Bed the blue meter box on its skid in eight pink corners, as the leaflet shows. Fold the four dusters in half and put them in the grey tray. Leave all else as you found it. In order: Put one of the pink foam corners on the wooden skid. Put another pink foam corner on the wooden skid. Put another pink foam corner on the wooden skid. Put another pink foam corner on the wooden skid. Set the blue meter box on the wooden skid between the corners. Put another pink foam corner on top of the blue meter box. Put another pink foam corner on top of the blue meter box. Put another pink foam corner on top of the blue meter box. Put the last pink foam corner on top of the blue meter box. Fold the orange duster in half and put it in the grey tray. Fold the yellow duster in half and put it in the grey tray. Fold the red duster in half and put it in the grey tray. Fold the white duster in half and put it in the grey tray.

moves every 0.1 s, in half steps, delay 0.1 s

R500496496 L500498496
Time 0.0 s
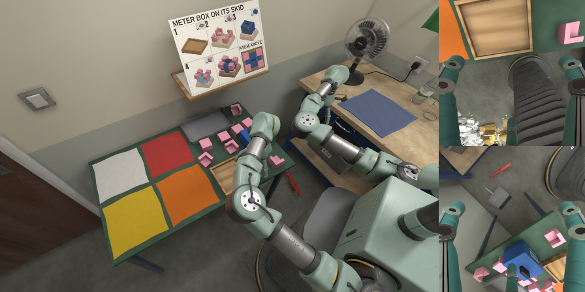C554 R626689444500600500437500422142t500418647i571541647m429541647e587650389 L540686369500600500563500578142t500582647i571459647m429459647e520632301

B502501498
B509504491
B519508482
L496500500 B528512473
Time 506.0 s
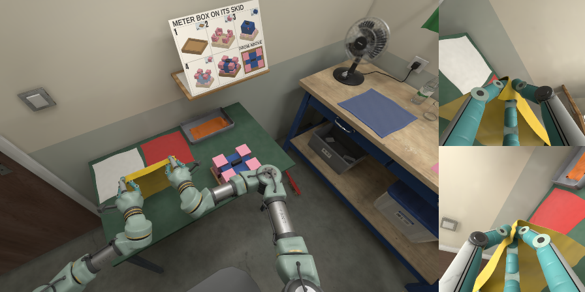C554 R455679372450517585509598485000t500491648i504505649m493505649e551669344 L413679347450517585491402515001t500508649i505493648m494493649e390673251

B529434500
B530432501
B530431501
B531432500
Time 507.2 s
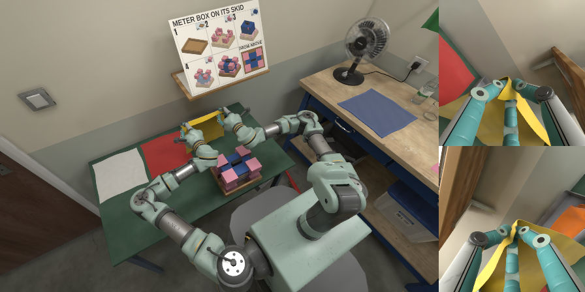C554 R506679442450517585509598485000t500491648i504505649m493505649e601669414 L463679417450518585491402515001t500508649i505493648m494493649e441673320

B516463500
B514469500
B511476500
B507484500
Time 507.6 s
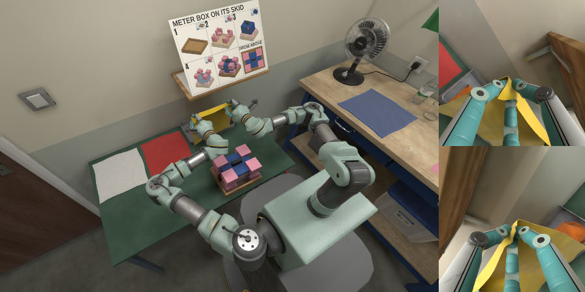C554 R514679453450517585509598485000t500491648i504505649m493505649e610669425 L472679429450517585491402515001t500508649i505493648m494493649e449673331

B504491500
hold
hold
hold
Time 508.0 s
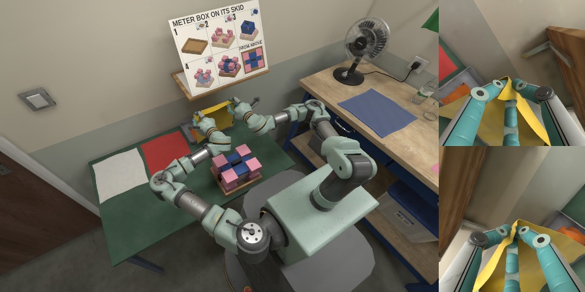C554 R515679455450517585509598485000t500491648i504505649m493505649e611669427 L473679430450517585491402515001t500508649i505493648m494493649e451673333

hold
hold
R503498499
hold
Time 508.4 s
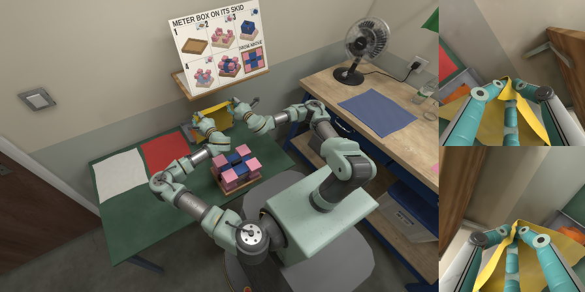C554 R515679455450517585509598485000t500491648i504505649m493505649e611669427 L473679431450517585491402515001t500508649i505493648m494493649e451673334

hold
hold
hold
hold
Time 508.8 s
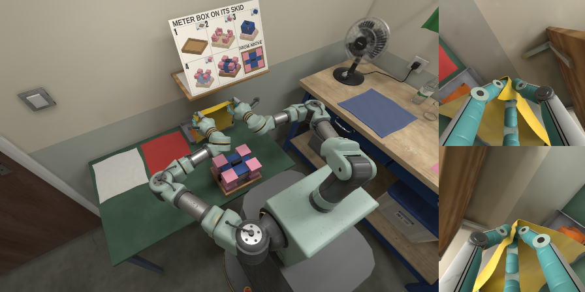C554 R515679455450517585509598485000t500491648i504505649m493505649e611669427 L473679430450517585491402515001t500508649i505493648m494493649e451673334

hold
hold
hold
hold
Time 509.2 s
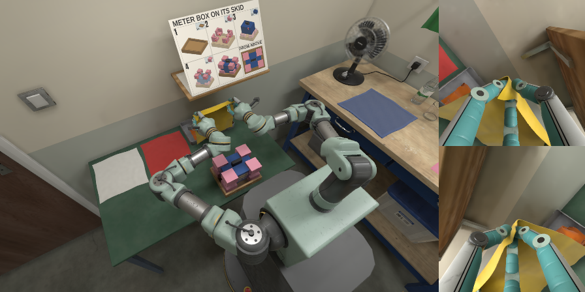C554 R515679455450517585509598485000t500491648i504505649m493505649e611669427 L473679431450517585491402515001t500508649i505493648m494493649e451673334

hold
hold
hold
hold
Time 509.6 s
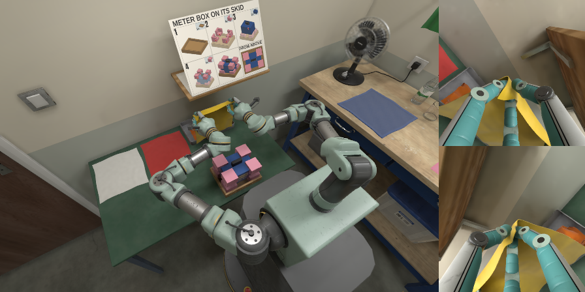C554 R515679455450517585509598485000t500491648i504505649m493505649e611669427 L473679431450517585491402515001t500508649i505493648m494493649e451673334

hold
hold
R498498508 L496498509
R493498519 L492498521
R491498527 L490498531
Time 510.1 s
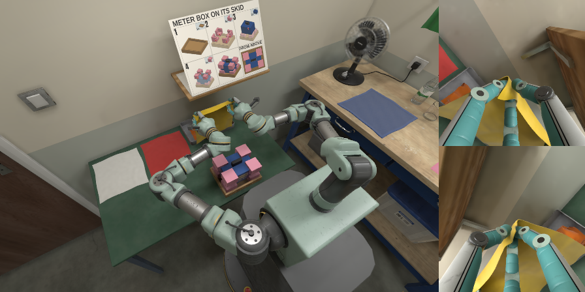C554 R515679456450517585509598485000t500491648i504505649m493505649e611669427 L472679431450517585491402515001t500508649i505493648m494493649e451673334

R490498529 L489496532
R491498527 L489496532
R490498526 L490498531
R490498524 L490498531500502500500
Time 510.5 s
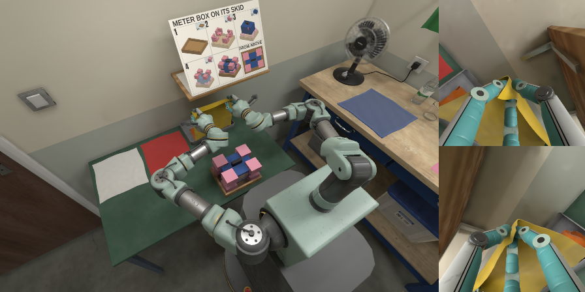C554 R513679461450517585509598485000t500491648i504505649m493505649e611667428 L470679438450517585491402515001t500508649i505493648m494493649e452671336

R490500524499500502500 L489500528
R495506515497500501500 L493504519
R499514506 L498514508498500499500
R501520498496500498500 L500518500496500498500
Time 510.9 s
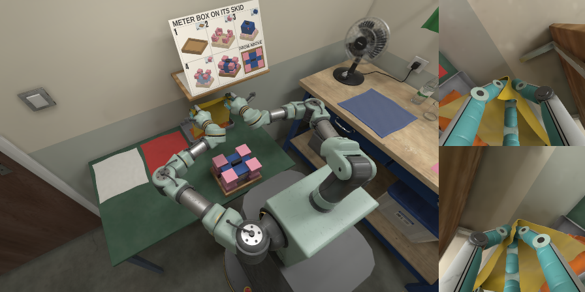C554 R511680466450518585509598484000t500491648i504505649m493505649e610667428 L468680443450518585491402515001t500508649i505493648m494493649e453671338

R501522498497500496500 L501520498496500498500
R501520498497500496500 L502520496496500498500
R501520498496500498500 L502522496496500498500
R501520498496500498500 L502522496496500498500
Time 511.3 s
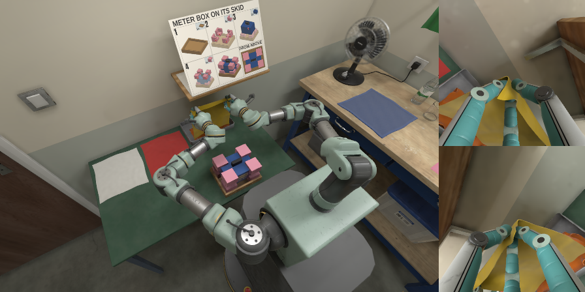C554 R511684466450520584510598483000t500491648i504505649m493505649e610669427 L468684443451520585490402518001t500508649i505493648m494493649e454672338

R501520498496500498500 L501522498496500498500
R496520503495500497500 L497520505495500497500
R493520510493500496500 L492518512493500496500
R490518515493500496500 L490516515494500495500
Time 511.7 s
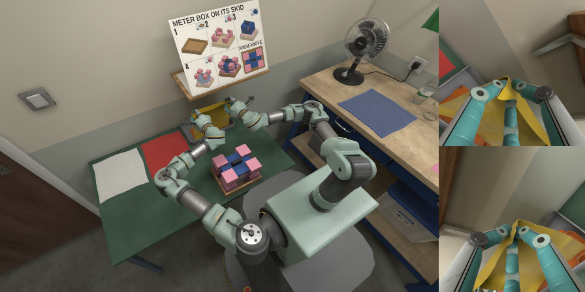C554 R511689466451523584512597480000t500491648i504505649m493505649e609670427 L468689443451523584489403520001t500508649i505493648m494493649e454673338

R489520519494500495500 L489518517494500495500
R485528526492500494500 L485530526492500494500
R479540534488500492500 L478540536487500494500
R475546541486500493500 L475546541486500493500
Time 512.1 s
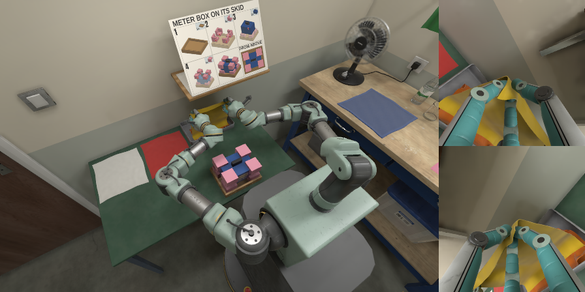C554 R508694471452529583515596475000t500491648i504505649m493505649e606670427 L465694448452529583485404525001t500508649i505493648m494493649e456673340

R474548543486500493500 L474548543486500493500
R476548544486500493500 L474550543487500491500
R474548543487500491500 L474548543487500491500
R474548543485500490500 L474546543487500491500
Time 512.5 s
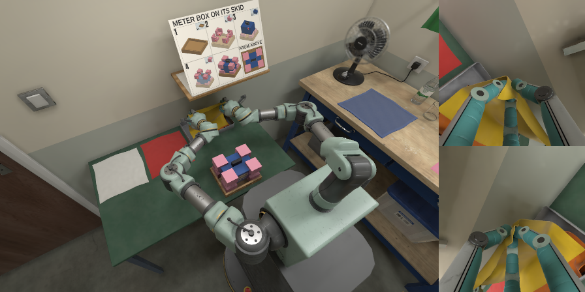C554 R504704479453539579519592466000t500491648i504505648m493505649e600671426 L460704456453539579481408534001t500508649i505493648m494493649e460673345

R474546543487500491500 L475548541485500490500
R475546541486500493500 L475548541484500492500
R476544540486500493500 L476544540486500493500
R480538537487500494500 L480536537487500494500
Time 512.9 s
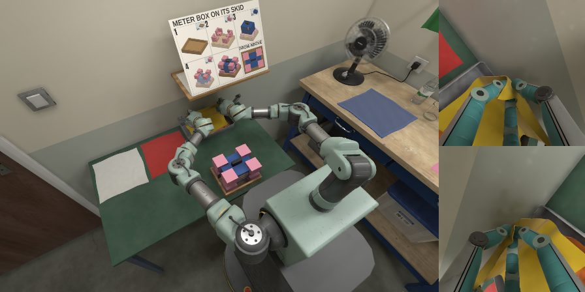C554 R499713487456548576524587458000t500491648i504505648m493505649e590671423 L456713464456549575476413542001t500508649i505493648m494494649e468673352

R482530531490500493500 L482530531490500493500
R487524522492500494500 L487522522492500494500
R491516513 L490516515
R496508507496500498500
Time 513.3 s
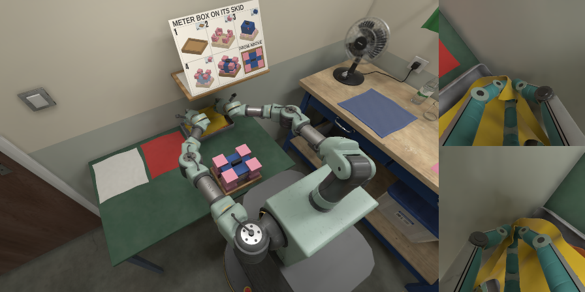C554 R495720493458555572528583452000t500491648i504505648m493505649e582672419 L452719470458555572472417548001t500508649i505493648m494494649e476674358

R500500500
hold
hold
hold
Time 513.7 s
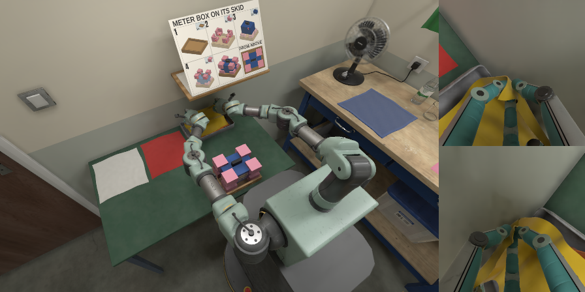C554 R494720494458556571528583452000t500491648i504505648m493505649e581672419 L452720471458556572472417548001t500508649i505493648m494494649e477674359

hold
hold
R505496494 L502496492
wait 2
R503496495 L504496493
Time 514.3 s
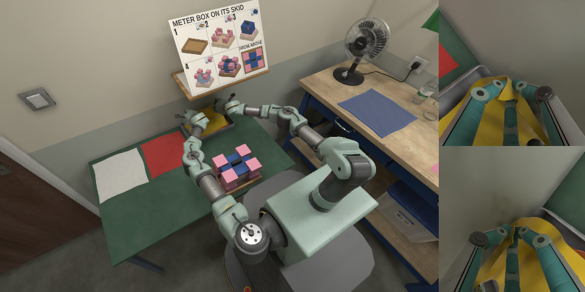C554 R495720494458556572528583452000t500491648i504505648m493505649e581672419 L452720471458556572472417548001t500508649i505493648m494494649e477674359

hold
hold
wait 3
R505498489498500499500 L505496489498500499500
R510498485496500498500 L511496483496500498500
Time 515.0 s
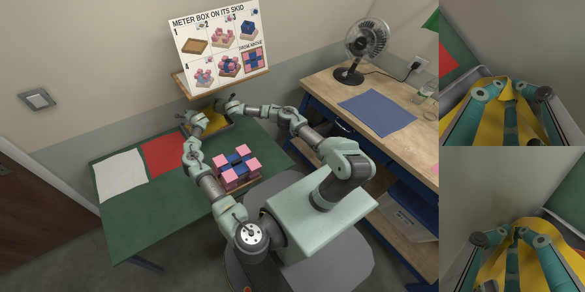C554 R495720494458556571528583452000t500491648i504505648m493505649e581672419 L452720471458556572472417548001t500508649i505493648m494494649e476674358

R515498474495500497500 L516498472493500496500
R519498469493500496500 L521498466491500496500
R522502464492500494500e518488509 L522500460489500495500
R521504466490500493500 L524502460490502493500
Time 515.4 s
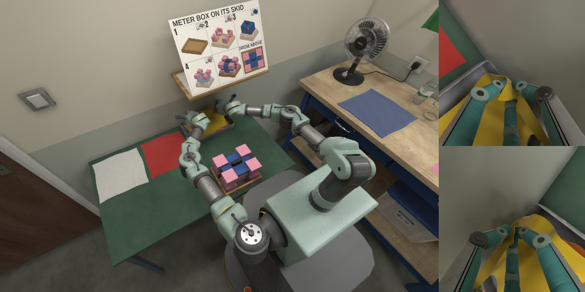C554 R497721490459559569530580449000t500491648i504505648m493505649e586671421 L454721467459560569470420552001t500508649i505493648m494494649e472673355

R521508466490500493500 L523506462490502493500e481490489
R520512468487500494500 L522510464490500493500e487492491
R520516468487500494500 L521514466487500494500e493500492
R519516471488500492500 L521518466487500494500e495504496
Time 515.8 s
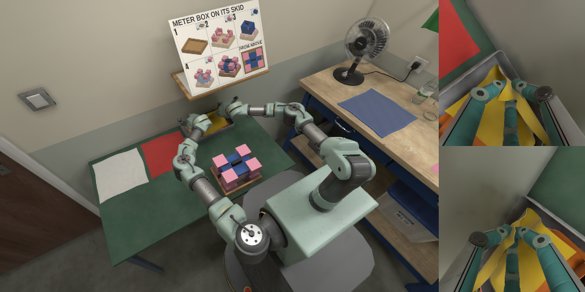C554 R501723484462565565533576443000t500491648i504505648m493505649e589669423 L458723460462565566467424557001t500508649i505493648m494494649e468672352

R516520472488500492500 L518522467487500494500
R515524474488500492500 L517524470488500492500
R513524478487500494500 L515524474488500492500
R511522481489500495500 L513524478488500492500
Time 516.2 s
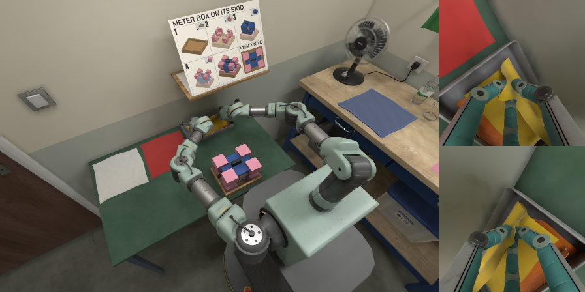C554 R504728479465572560536570438000t500491648i504505648m493505649e591669423 L462727455465572560464430562001t500508649i505493648m494494649e466672351

R509516487493500496500 L511518483491500496500
R505510489495500497500 L506510487495500497500
R504504493 L504504493
hold
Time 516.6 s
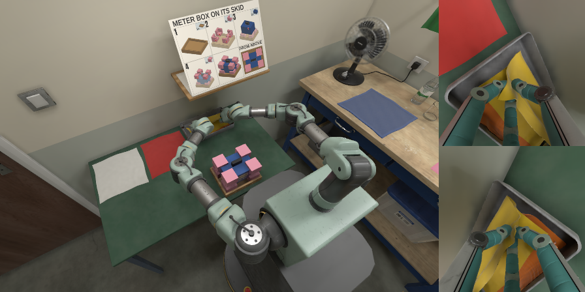C554 R505731477467575557538566435000t500491648i504505648m493505649e591670423 L463731452467576557462435565001t500508649i505493648m494494649e466673351

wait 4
R501496498 L501496498
L500496500
hold
R501496498
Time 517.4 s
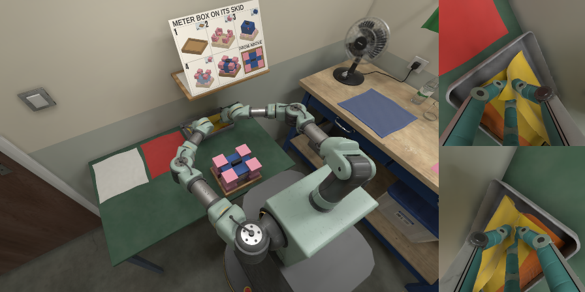C554 R505731477467576556538565435000t500491648i504505648m493505649e590670423 L463731452467576556462435566001t500508649i505493648m494494649e466673351

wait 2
L502496496
Rt500510494i490491492m512492492 Lt500489494i491509493m512510491
Rt500502497i499497496m503497496 Lt500499496i500504496m503504495
Rt500492498i510503498m493503497 Lt500508498i509498499m492498497
Rt500489499i513505499m490505498 Lt500511498i512496499m489496498
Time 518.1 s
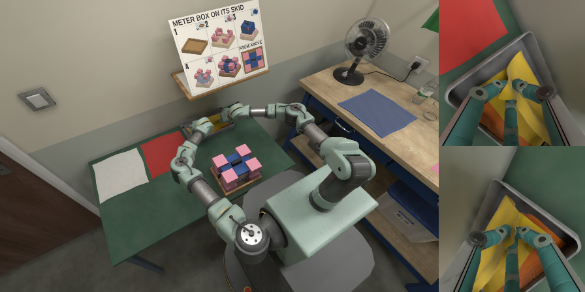C554 R505731477467576556538565435003t500489647i506505647m492505647e590670423 L463731452467576557462435566003t500510647i507494646m493494647e466673351

Rt500489499i514505500m490506499 Lt500511500i512495501m489495500
Rt500494500i507503501 Lt500506500i507497501m493497501
Rt500499500i503501500m497502500
hold
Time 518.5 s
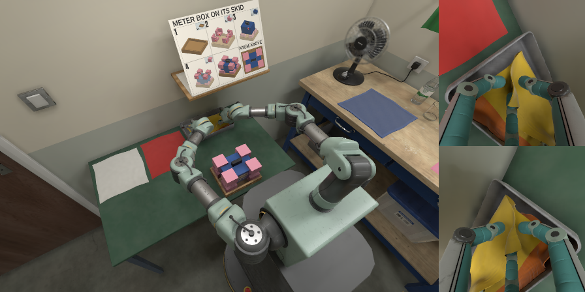C554 R505731477467576556538565435024t500480646i518510647m482510646e590670423 L463731452467576557462435566024t500520646i518490647m483490647e466673351

R503494495t500500501m500500501 L503494495
R504492491t500499500 L505492494
R507484486t500498500i501501500m499501500 L509484487t500502500i501499500m498499500
R512476479 L512476479
R519466471501500498500t500497500i503502500m498501500 L517464470t500503500i502498500m497498500
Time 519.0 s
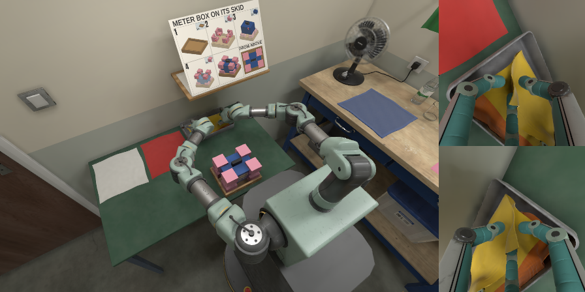C554 R505730476467576556538566435026t500479647i518510646m482511647e592669424 L464730451467576557462435566026t500521646i518490647m482490647e465672350

R523456462497500496500t500498500m498501500 L521456461496498498500i502499500
R526446455494500495500t500498500m497501500 L526446455493498496500t500502500i503499500
R531440451487500494500m498501500 L529440450487500494500i502499500m499499500
R530438448486500493500t500498500i502501500m498501500 L530438448487500491500t500502500i502499500m498499500
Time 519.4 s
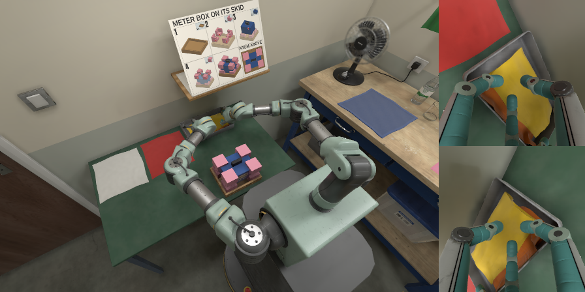C554 R509722470468577555539563433031t500476647i520512646m480512646e598663426 L468722445468577555461437567031t500524646i521488647m479488647e460666347

R533436447485500490500 L528438447485500490500m499499500
R531436446485500490500t500498500i502501500m498501500 L528436447485500490500t500502500i502499500m498499500
R532436449485500490500 L528436447484500492500
R529440450485500490500t500498500i502501500 L529438450484500492500t500502500
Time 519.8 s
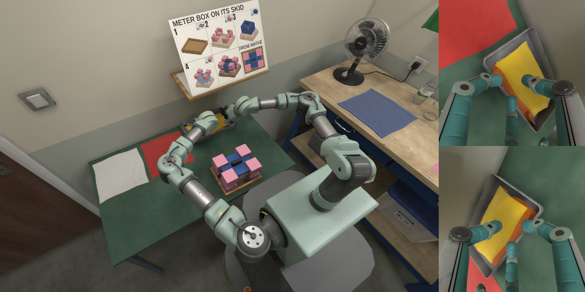C554 R515711460472584547542555428035t500474647i522513646m478513646e602653427 L473711435472584547458445572035t500526646i522487647m478487647e457656344

R529444454487500491500t500499500i501501500 L527444453484500492500m499499500
R525450459488500492500t500499500i501501500m499501500 L522452460487500491500i501499500m499499500
R521458466489500495500 L519458465490500493500
R516466472491500496500 L515466474494500495500
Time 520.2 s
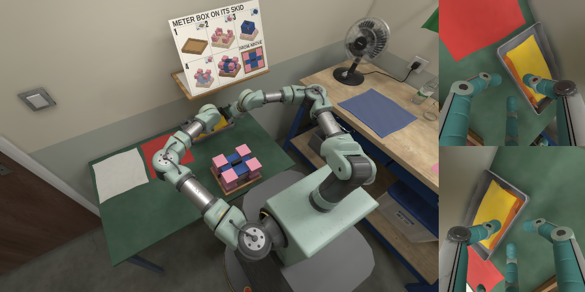C554 R520702452477588541545547424038t500473647i524514646m477513647e605645426 L477702427477589540455454577038t500527646i523487647m477486647e456648342

R512476479493500496500 L512474479495500497500
R509484487 L507484486
hold
R502496496 L502496496498500499500
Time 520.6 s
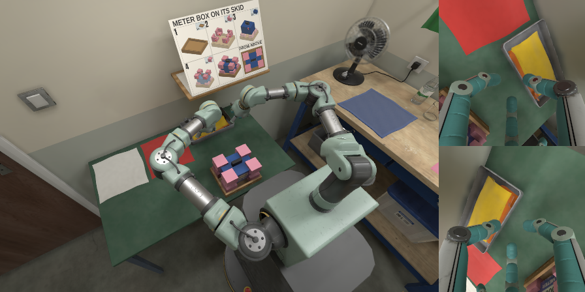C554 R522698449478590537546543422039t500473647i524514646m476514647e605642426 L479698424478590537454457578039t500527646i524486647m476486647e456645341

L501496498
hold
hold
R504498502496500498500t500492500i507504500m493504500 L493498496498500499500t500508500i507496500m493496500
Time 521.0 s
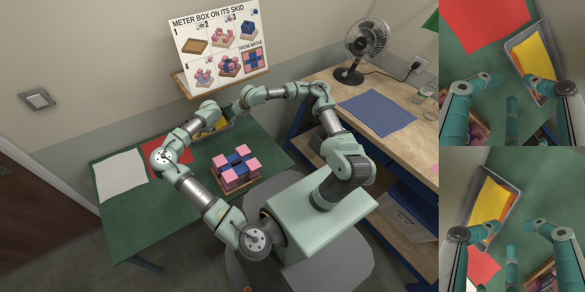C554 R522698449479590537546543422039t500473647i524514646m476514647e605642426 L479698424479591536454458578039t500527646i524486647m476486647e456645341

R507500508493500496500t500483500i515508500m486508500 L483500494495500497500t500517500i514492500m485492500
R510502516488500492500t500476500i521512500m479512500 L470504492490500493500t500524500i521488500m479488500
R513506520487500491500t500474500i523513500m477513500 L464506491487500491500t500526500i523487499m477487499
R512506521487500491500t500474500i524514500m476514500 L460506491487500491500t500526500i524486499m476486499
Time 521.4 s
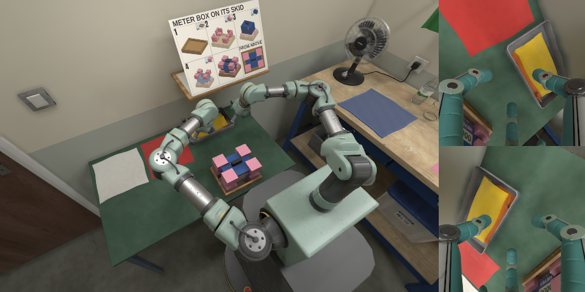C554 R524699451482593531547536420085t500448647i543525647m457525647e605642426 L475699423482593532453464580085t500552647i543475647m457475647e455646340

R513506520486500493500t500474500i524514500m476514500 L462506491487500494500t500528499i524486499m476486499
R511502514489500495500t500480500i521512499m479512499 L470504492489500495500t500520501i521488500m479488500
R509500509491500496500 L480502495491500496500t500512500
R505498504t500493499 L491500496t500506500
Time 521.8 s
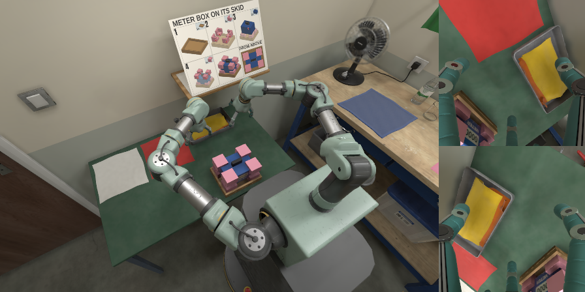C554 R526701454486596524549528417142t500421647i570540647m430540647e603643426 L469700422486596525452472583142t500580647i570459647m430459647e455647340

Rt500496499i501501500
Rt500499499 Lt500501500
hold
Lt500499500
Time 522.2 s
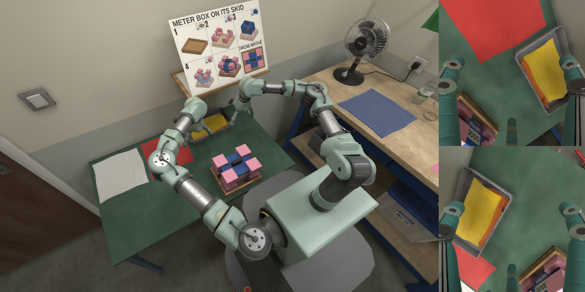C554 R526701455486596523549527417142t500418646i571541646m429541646e603643426 L468701421486596524452472583142t500582647i571459647m429459647e455647340

hold
B500505500
B500513500
B499523499
B499533499
